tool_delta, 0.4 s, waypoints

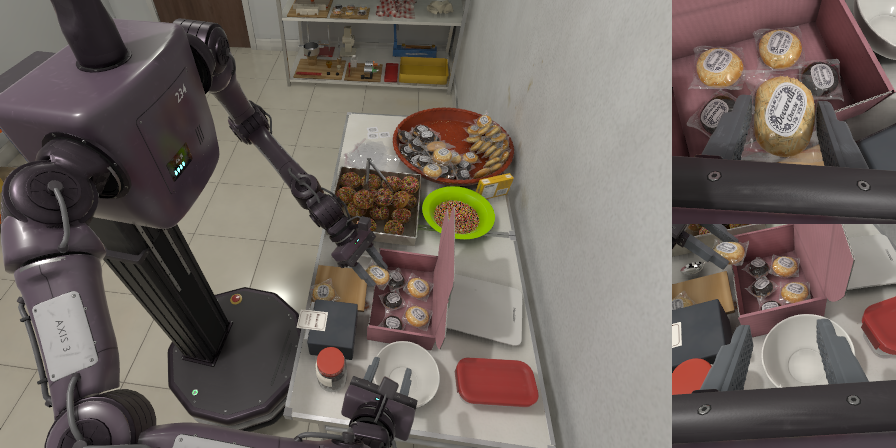R 80 731 258, 31 52 80, 93 0 -36, 50. L 78 850 545, 59 69 -41, -58 0 -82, 49. Base. Camera 971, -2 77 64, 100 3 0

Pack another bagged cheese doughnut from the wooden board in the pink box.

R500501500500500500500 L565500567521500480499 B500500500
